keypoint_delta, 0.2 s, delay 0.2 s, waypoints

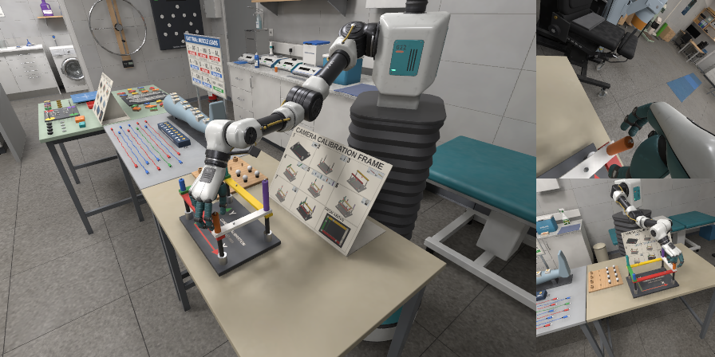R -156 483 610, 1 100 -1, -41 0 -91, 51, tips 15 15 124, 24 81 125, 5 80 124, -10 40 66, -21 39 60. Base. Camera 1466, -2 52 86, 100 4 0

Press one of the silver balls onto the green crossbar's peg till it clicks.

R502492502495502493499500501t500499500i500498500m501499501r500500500l500500500 B500500500
